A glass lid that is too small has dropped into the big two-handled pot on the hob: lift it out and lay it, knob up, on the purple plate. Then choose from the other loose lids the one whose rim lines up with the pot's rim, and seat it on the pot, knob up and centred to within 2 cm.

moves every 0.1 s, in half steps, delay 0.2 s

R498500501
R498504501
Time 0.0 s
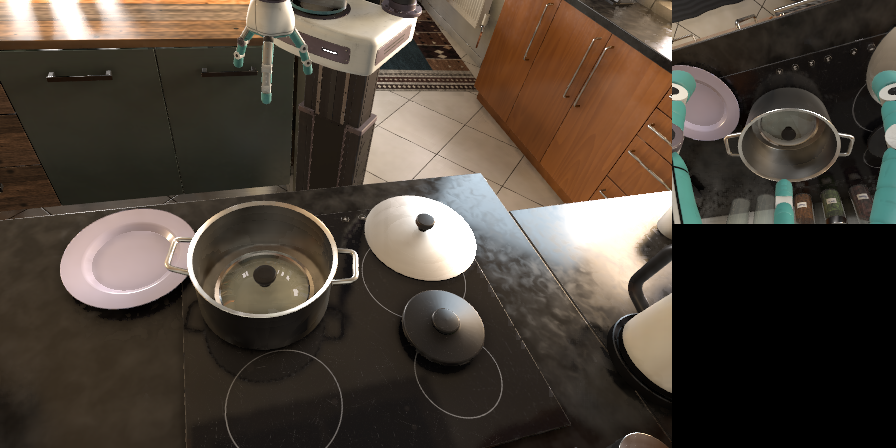C547 R480595416500600501586500449120t500431623i559534623m441534623e489500458

R498516501e500516500
R500532502e502534500
R500546502e500544500
R498552501e499546496
R498550501e499546496
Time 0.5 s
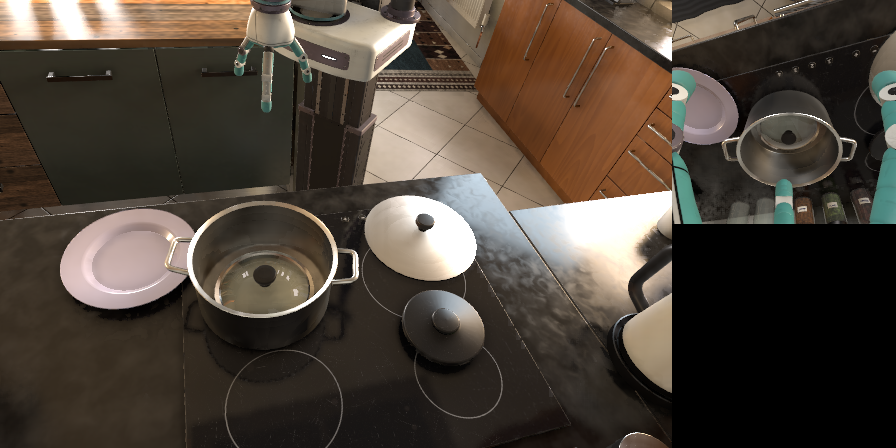C547 R481600416500600501586500449120t500431623i559534623m441534623e489503458

R498544501e500544500
R500540502e501542502
R499542504e500542500
R499542504e500542500
R498534501e501540504
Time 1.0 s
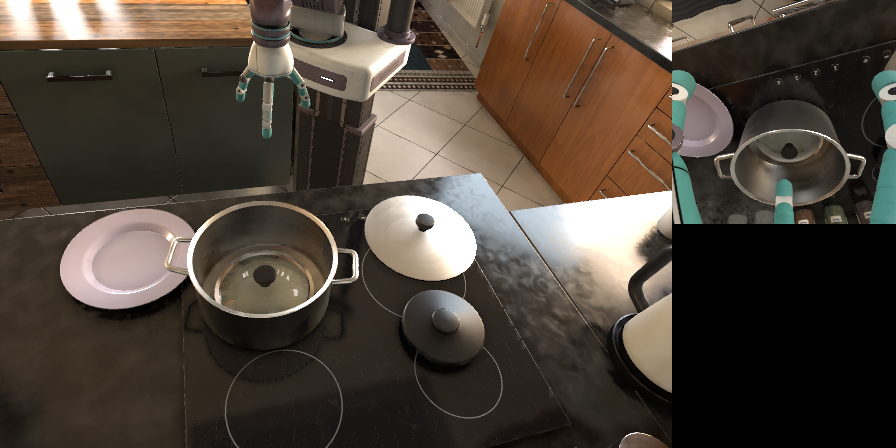C547 R480613416500600500586500449120t500431623i559534623m441534623e489515457

R498520501e502530509
R498506501
hold
hold
hold
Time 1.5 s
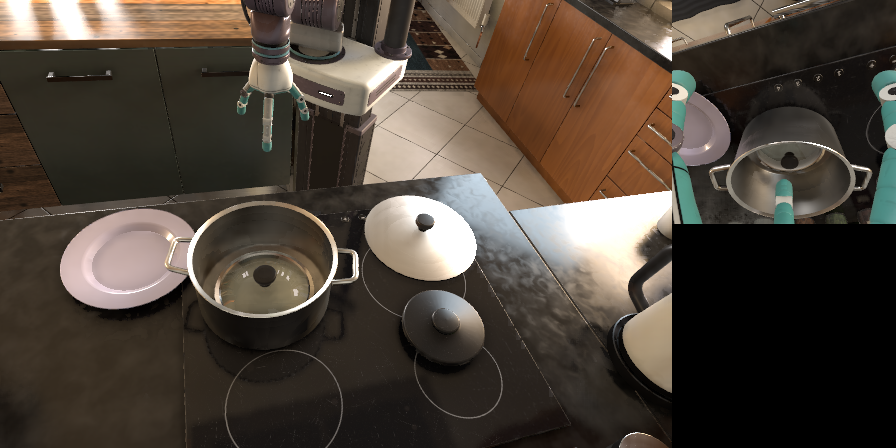C547 R480618416500600500586500449120t500431623i559534623m441534623e490524458

hold
R499502498498490500500t500511500i490494500m510494500
R500504492496480501500t500512500
R501506482496472501500t500511500i491495500m509495500
R499508471496466501500t500507499i491495499m509495499
R500512461496464501500t500506500i491495500m509495500
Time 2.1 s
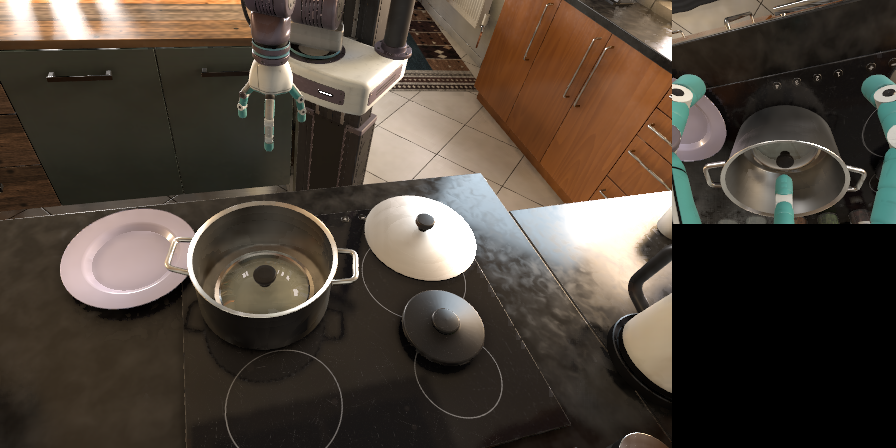C547 R480619415500600499590500455106t500440624i552530624m448530624e489524458

R499514454496464501500t500505500i491495500m509495500
R500514451496464501500t500506500i490494500m510494500
R500514451495462503500t500507500i490494500m510494500
R501514449495464503500t500508500i496498500m504498500
R501514449495464503500t500508500i496498500m504498500
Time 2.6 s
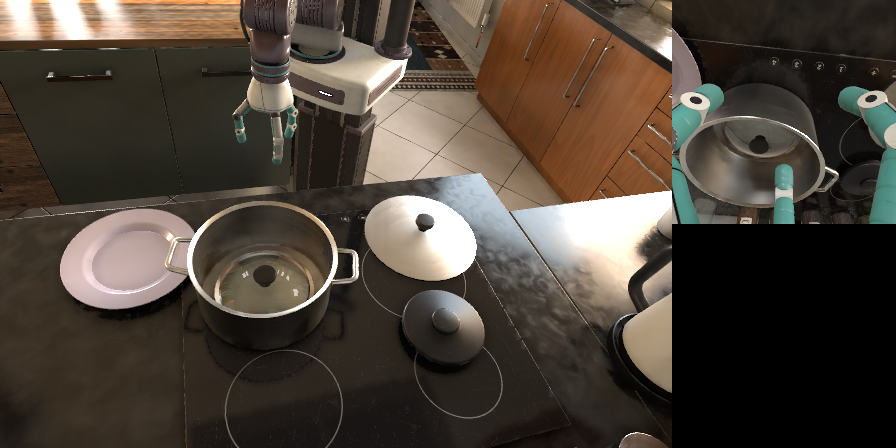C547 R481622404499600496599500486081t500450623i539523623m461523623e489528450

R501514449495464503500t500508500i497498500m503498500
R501514449495464503500t500499500i495497499m505497499
R502514451495466503500t500512498i480489495m520489495
R502516451495466503500t500506499i494496499m506496499
R500518451495466503500t500517497i486492496m514492496
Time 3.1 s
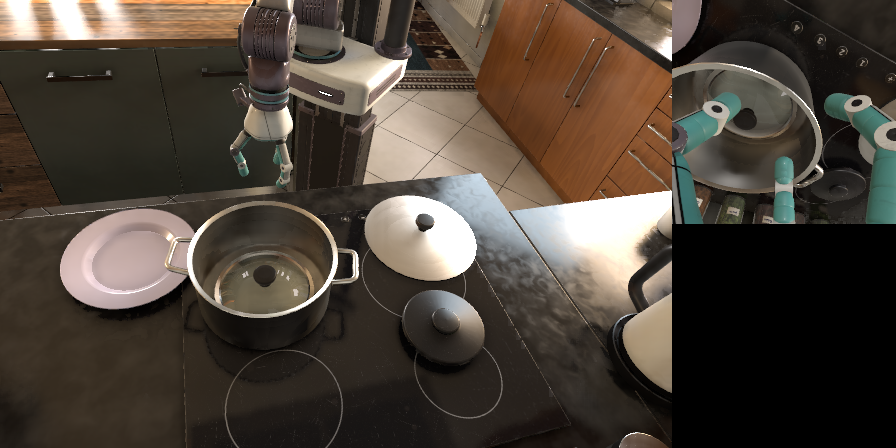C547 R482626389499600493598503520062t500460623i532518623m468518623e489535440

R500520451495466503500t500497501i510506502m490506502
R500520451495464505500
R502522453495464505500
R501524455495466505500
R501524457495468505500
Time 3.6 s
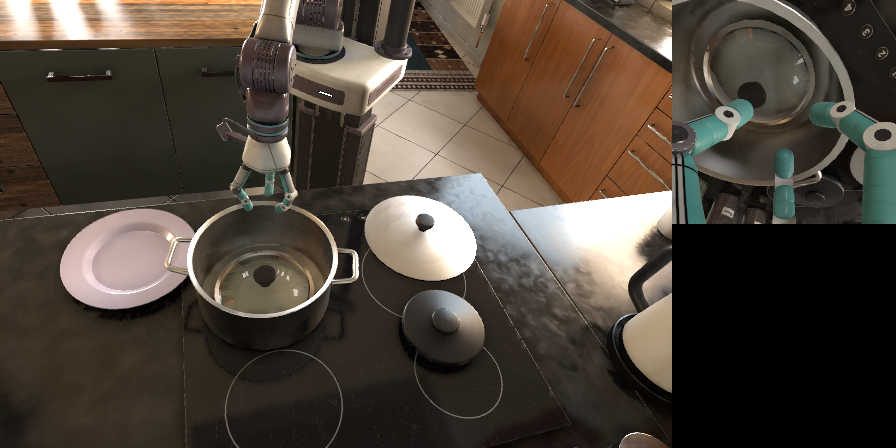C547 R482632375498599489586507550049t500467623i526515622m474515622e489545432

R500526461495466505500
R501528465497466505500
R501530471497468505500
R499530479495468505500
R499526487495468505500
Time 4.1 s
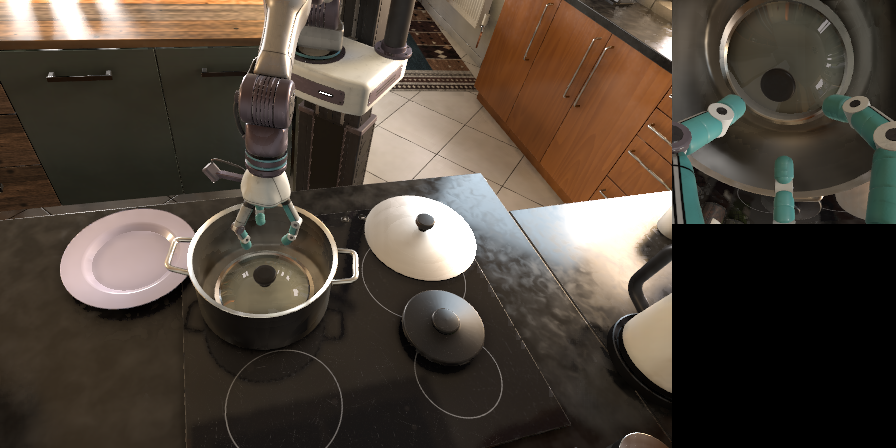C547 R483639364498599486566512574059t500464623i531518623m469518623e489557424

R500522492495468505500
R499516498497474505500
R497510503497480503500
R499504506498488501500
R499500504
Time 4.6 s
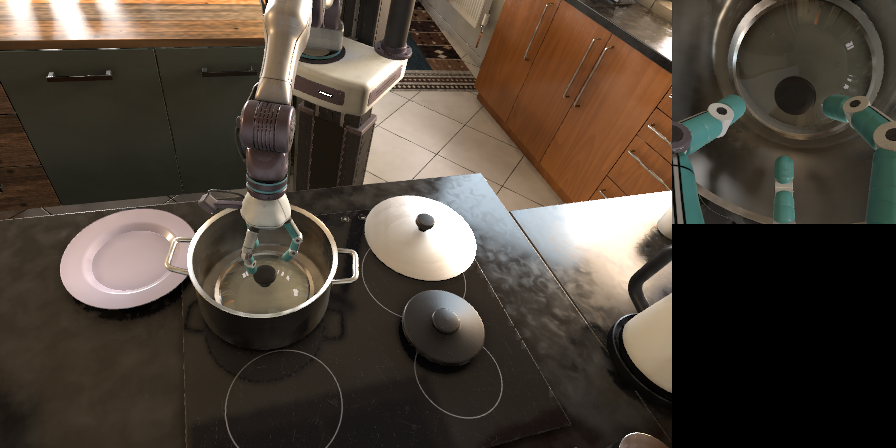C547 R483646360498598482542517589059t500464623i531518623m469518623e489563421

hold
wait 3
R497498505
hold
R497496505
hold
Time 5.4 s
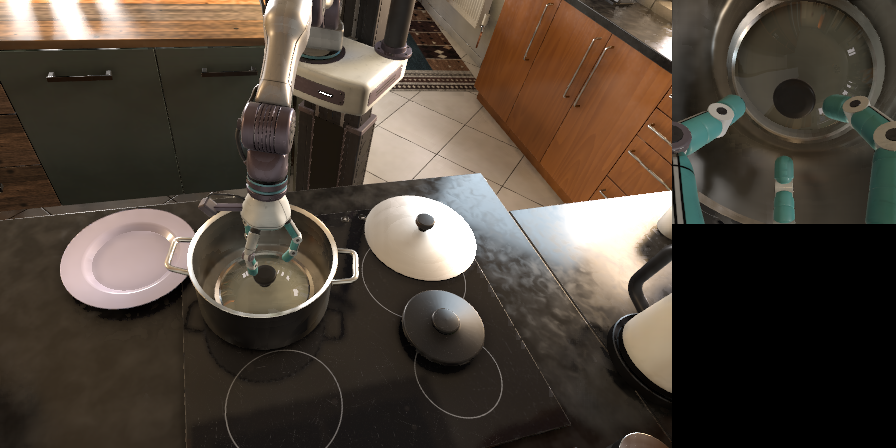C547 R483646360498598481537518591059t500464623i531518623m469518623e489562422

R499498504
R500502502
R500518500
R500536500
R500552500
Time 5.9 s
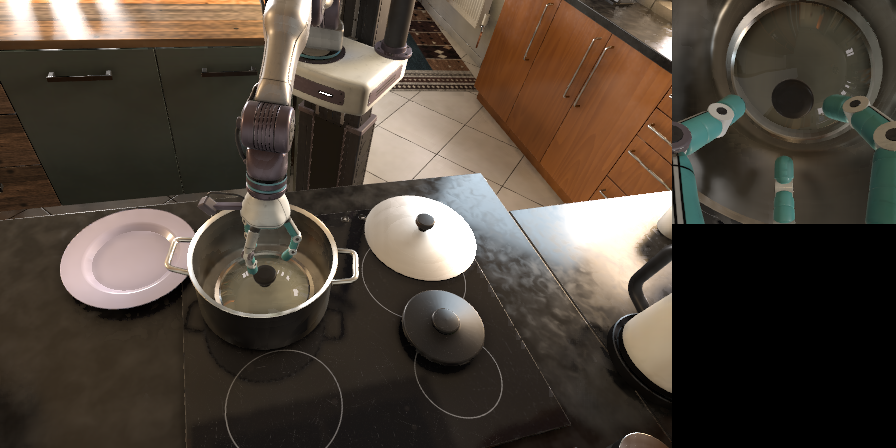C547 R483646360498598481537518591059t500464623i531518623m469518623e489562422

R500558500
R500548500
R500532502
R497516503
hold
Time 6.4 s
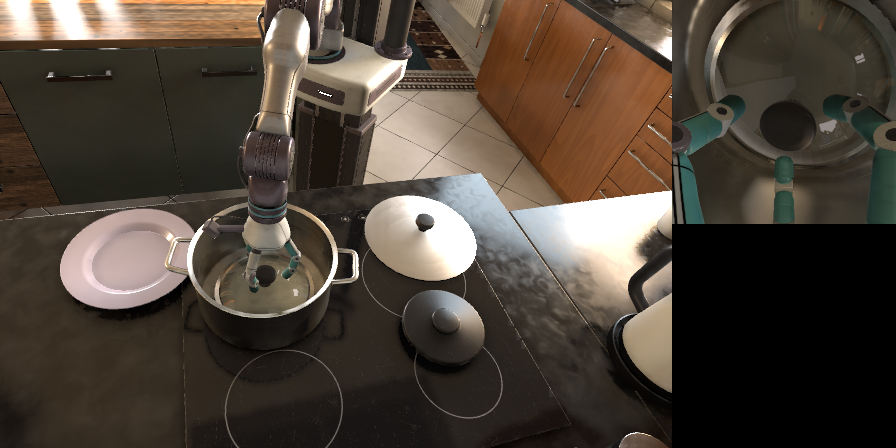C547 R483659359498598482537518591059t500464623i531518623m469518623e489571419

hold
hold
Rt500506500i495497500m505497500
Rt500512500i490494500m510494500
Rt500512500i490494500m510494500
Rt500513500i490494500m510494500
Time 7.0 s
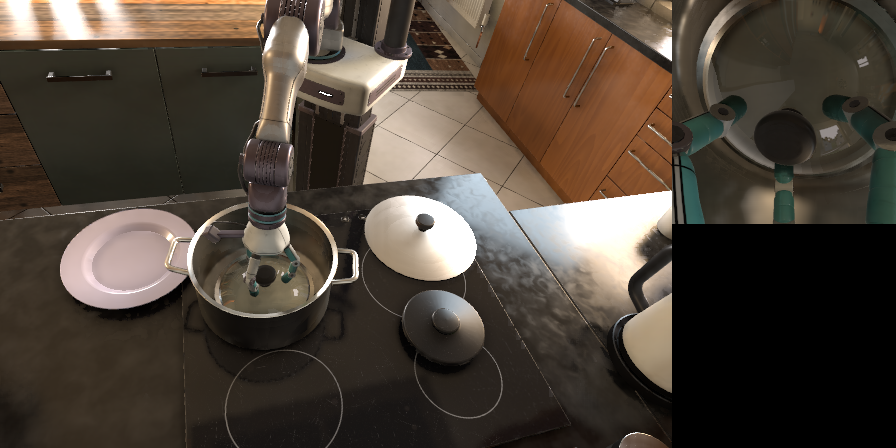C547 R483661359498598481537518591055t500467623i530517623m471517623e489573418

Ri489494500m510494500
Rt500503499i496497499m503498499
Rt500509495i489494495m510494494
Rt500516492i482490490m518489489
R501498502t500518491i482489490m520488488
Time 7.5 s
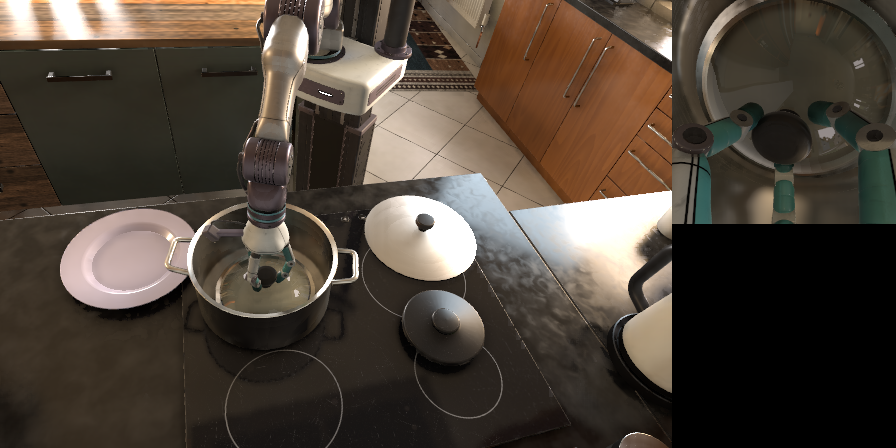C547 R483661360498598481537518591035t500477624i522513624m479512624e489572418

R501476502t500516493i485491492m519489490
R501452504i486492493
R503422505m518489491
R505398503m518489491
R503388505
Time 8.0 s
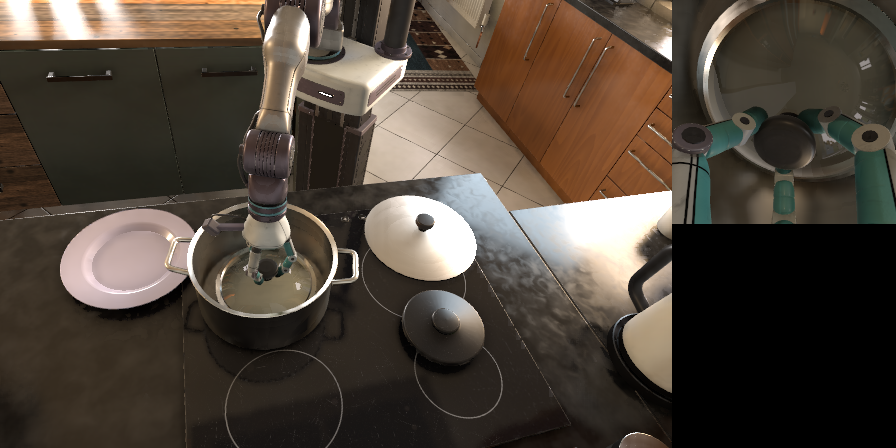C547 R483655359498598481537518591025t500480622i515509620m482510621e489569419

R496386507
R479392511500504500500
R461402515500508500500
R434428524500514500500
R410454529500520500500
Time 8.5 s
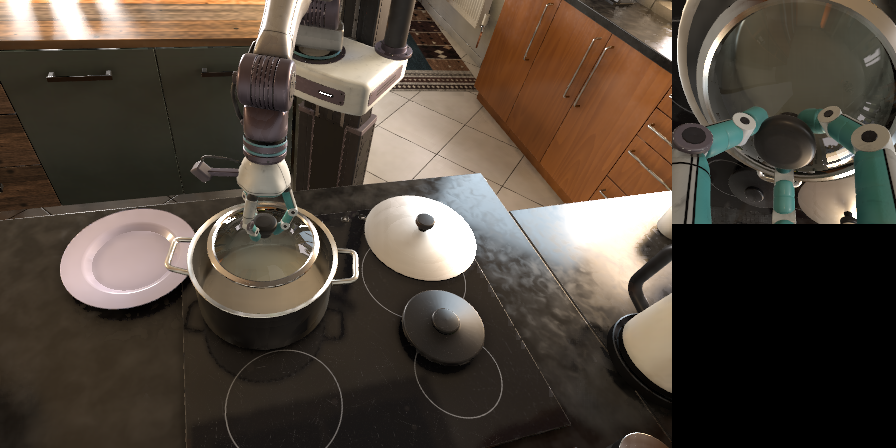C547 R482627360497598481539519590025t500480622i515509620m482510622e489554426

R396480533500524500500
R390496534500526500500m518488490
R390506534500526500500m518488490
R390510534500524500500m517488490
R389510531500524500500m517488490
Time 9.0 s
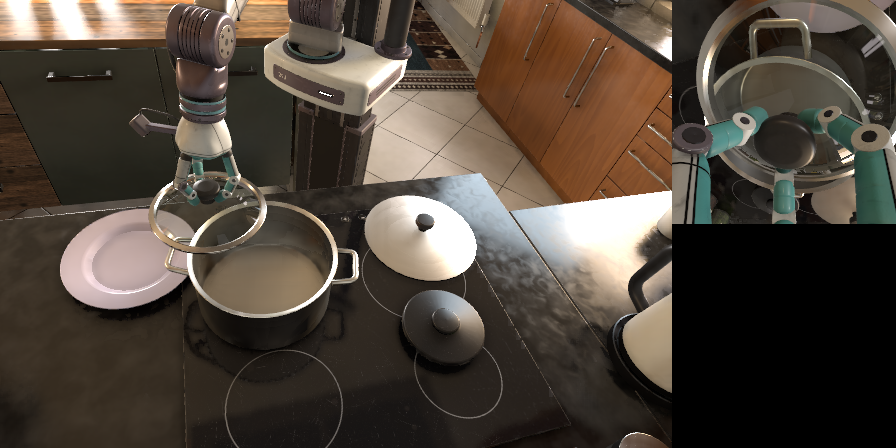C547 R457620367494598482556518581025t500480622i515509620m483510622e479548431

R389512531500524500500m517488491
R391518532500524500500m517488491
R393526530498522500500m517488491
R402542527498518501500m517488490
R418558520500514502500m517488490
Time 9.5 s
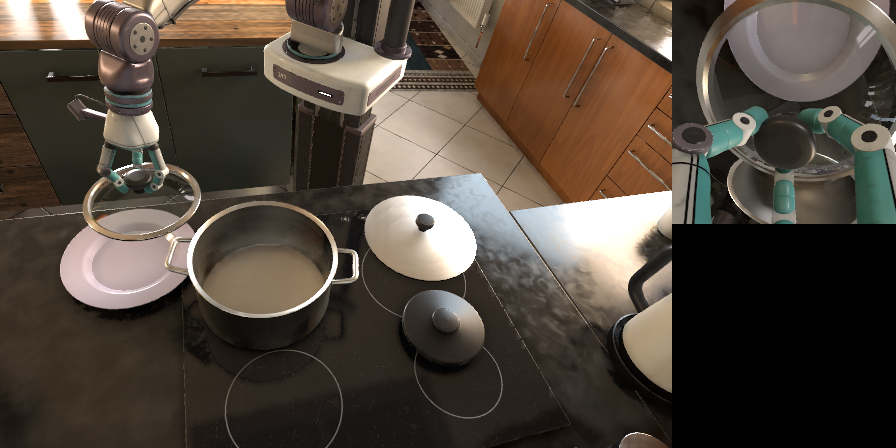C547 R429624374490598484572518567025t500480622i515509620m482510622e464555433

R450578508500508500500m517488490
R482592497m517488490
R506592491498498501500m517487490
R519582488498496501500m517487491
R520562493500496500500m517487490
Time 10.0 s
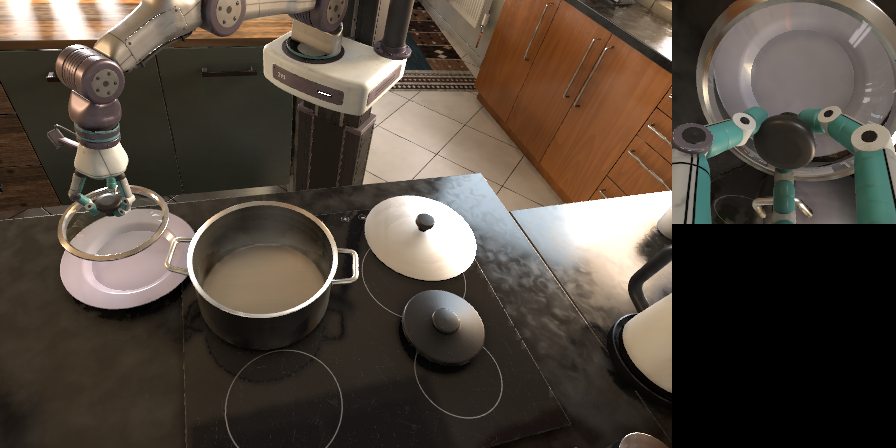C547 R416644376489598485578518560025t500480622i515509620m483510622e454573432

R513540497500496500500m517487490
R506518500m517487490
Rm517487490
R501498502m517487490
Rm517487490
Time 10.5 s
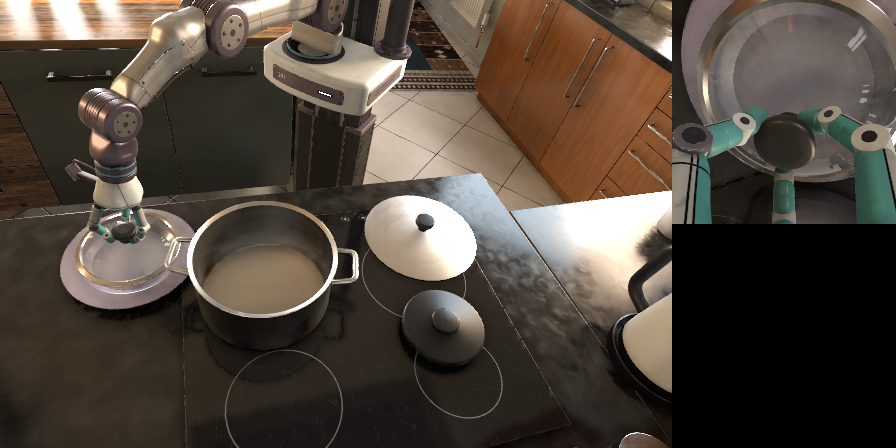C547 R419656374489598484576518562025t500480622i515509620m483510622e455581429

Rm517487490
Ri486491492m516487490
Rm516487490
Rm516487490
Rm516486490
Rm516486490
Rm516486490
Rm516486490
R501500504m516486490
R500504506m516486490
R500506508m516486490
R498508508m516486490
R499506506m516486490
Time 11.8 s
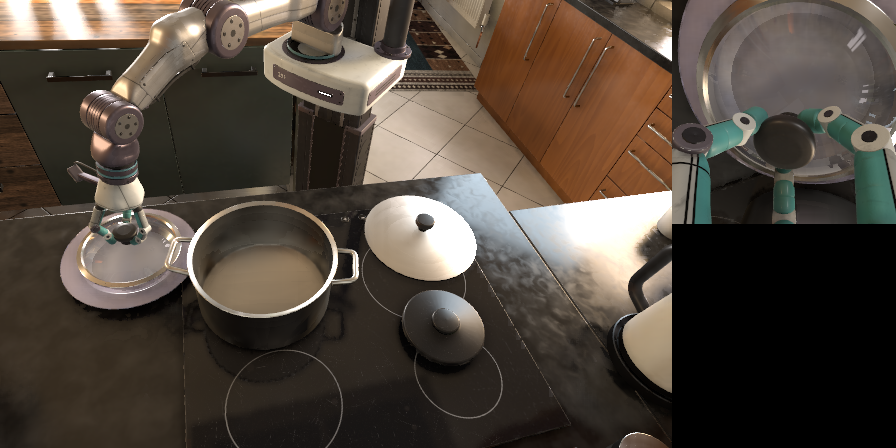C547 R419657375489598484576518562025t500480622i515509620m483510622e455581429

R499506504m516486490
R499504504i486491492m516486490
R499504504i486491492m516486490
R499504504i486491492m516485490
R501506504i486491492m516485490
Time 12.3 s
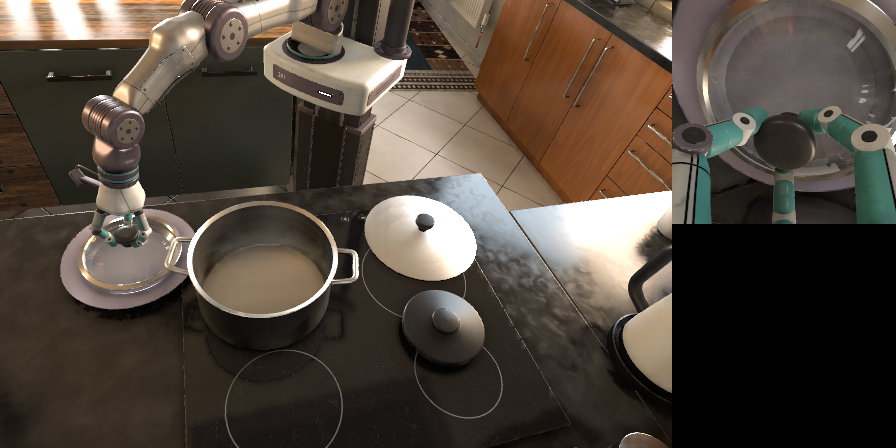C547 R419660375489598484576519562025t500480622i515509620m483510622e455582429

R501506504i486491492m516485490
R501504502i487491492m516485490
R501506504i487491493m515485490
R501496504i487491493m515485491
Ri487492494m515485491
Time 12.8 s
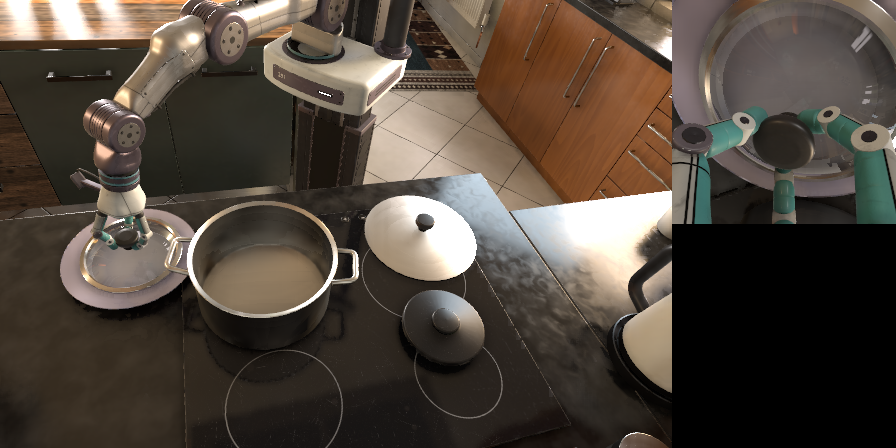C547 R419661375489598484576519562025t500480622i515509620m483510621e455584429

Ri487491494m515485491
Ri487491493m515485491
Rt499516493i488491493m515485491
Ri488491493m515485490
R499498504t500510496i492495496m510491495
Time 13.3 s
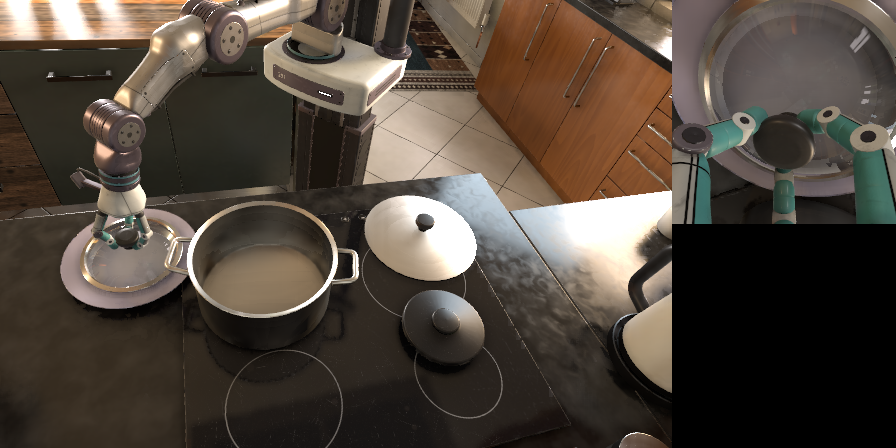C547 R419661375489598484576518562025t500480622i515509620m483510622e455584429

Rt500502499i498499499m502498499
Rt500498500i501501500m499501500
Rt500496500i503502500m497502500
Rt500492500i507504501m494504500
Rt500487500i514508502m488507501
Rt500490501i516509503m487507501
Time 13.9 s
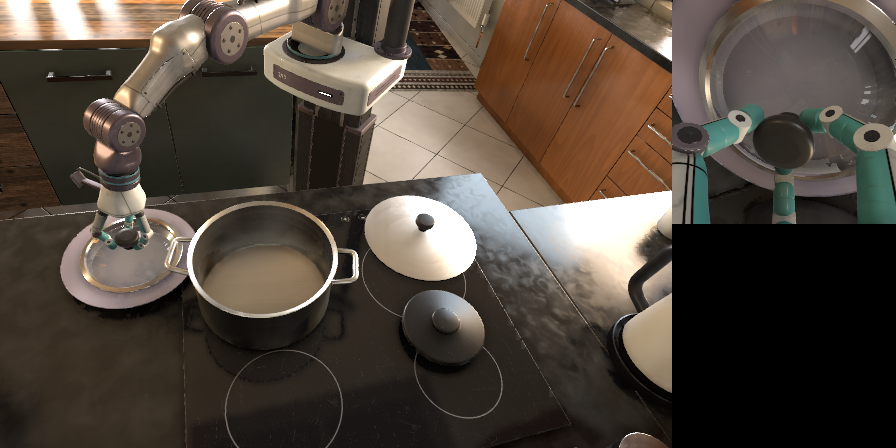C547 R419661375489598484576519562031t500477623i517510620m480512622e455584429

Ri517510503m492504501
Rt500499500i514508501m498501500
R500502502
R501492502i505503500
R503470503i501501500m501499500
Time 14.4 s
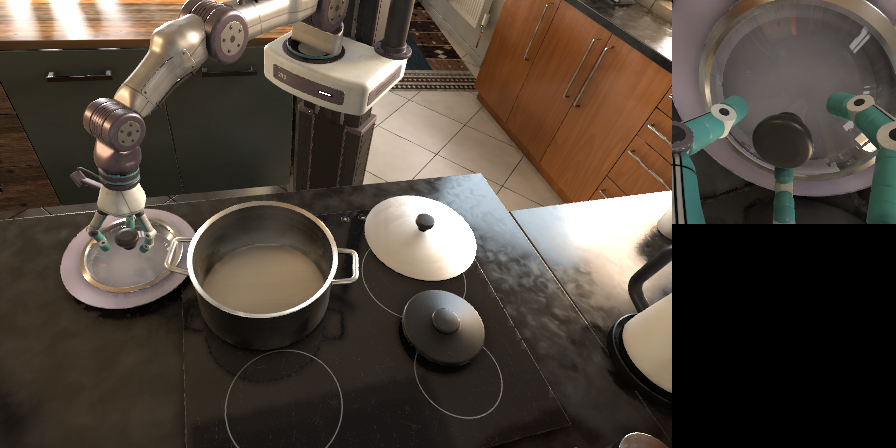C547 R419661375489598484576518562061t500466623i535520623m469518623e455584429

R509444504i495497500
R523416508500498500500i493496500
R538400512500494500500i493496500
R550396513500492498500
R558398515502492499500
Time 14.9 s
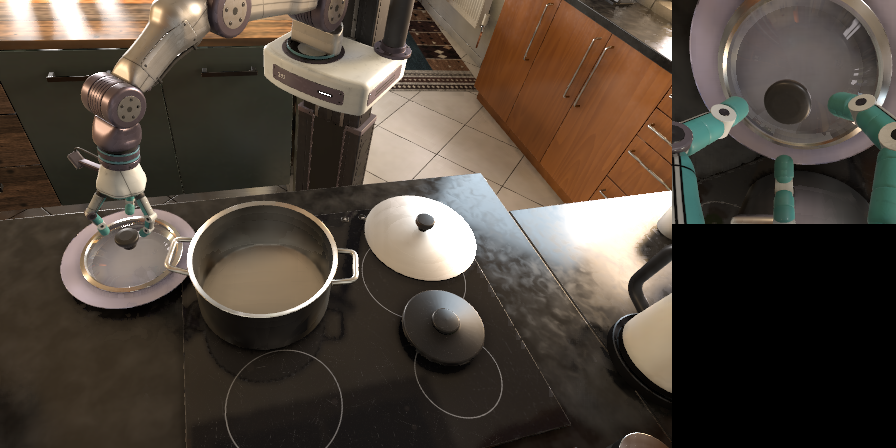C547 R422648376489598484575519563058t500466623i533519623m470517623e457573430

R566404517502490499500
R576414517502486499500
R590428519505484497500
R600444521505480497500
R608466523502478499500
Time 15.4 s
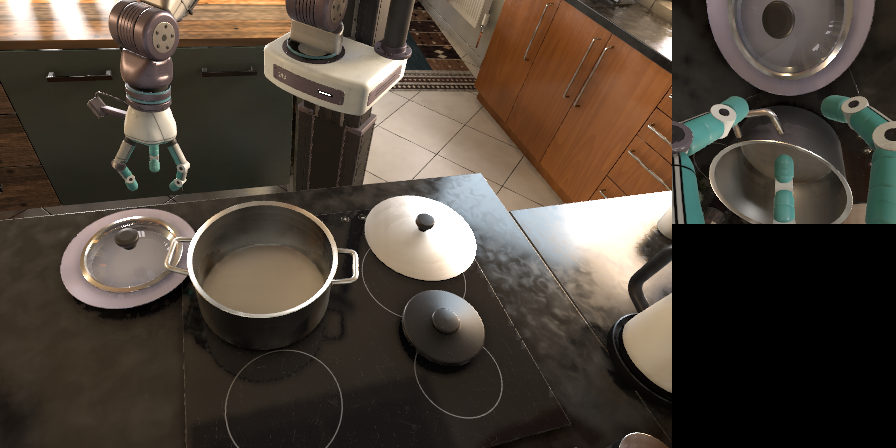C547 R439623379491598484569518570056t500466623i530518623m470517623e467548436

R614488523502476499500
R616504523504474499500
R614516523504472499500
R614526521502472499500
R614532521502472499500
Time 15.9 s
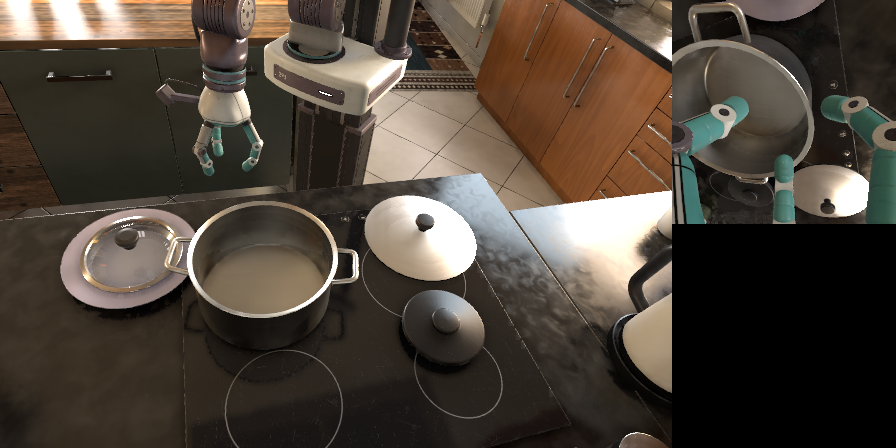C547 R468618385496599485552515584056t500466623i530518623m470517623e482535443

R614534521504470499500
R614532521504468499500
R614528521502466499500
R616522522502466500500
R619516520502466500500
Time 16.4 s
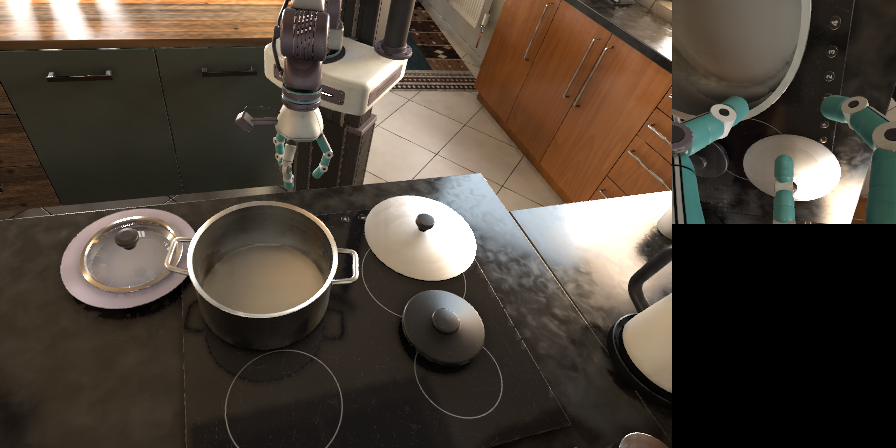C547 R497626391500599487528513595056t500466623i530518623m470517623e495532443

R619512520502466500500
R619512520502466500500
R618514522502466500500
R618518522502466500500
R616526522502468500500
